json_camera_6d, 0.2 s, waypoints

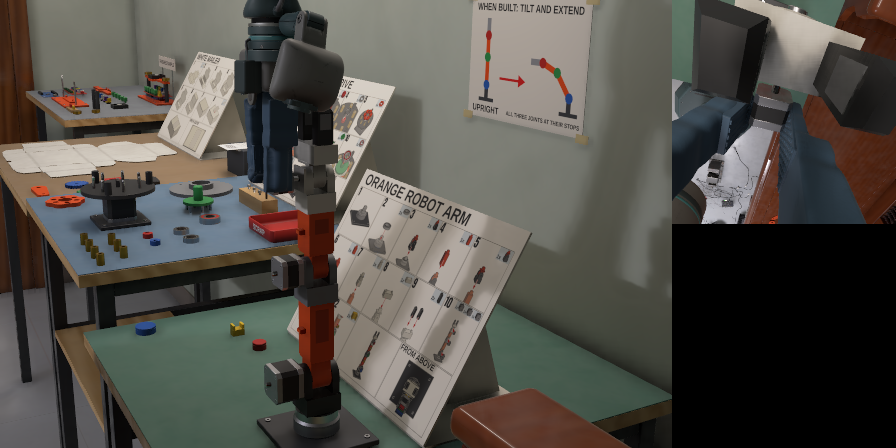R -69 -49 984, -2 98 19, 46 17 -87, 27. Base. Camera 567, 0 -96 -27
{"arm": {"position": [-0.069, -0.049, 0.984], "rotation": [0.890, -0.069, 0.452, 0.456, 0.173, -0.873], "gripper": 0.027}, "base": [0.000, 0.000, 0.000]}

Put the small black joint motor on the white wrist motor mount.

{"arm": {"position": [-0.064, -0.050, 0.986], "rotation": [0.889, -0.069, 0.452, 0.457, 0.173, -0.873], "gripper": 0.000}, "base": [0.000, 0.000, 0.000]}
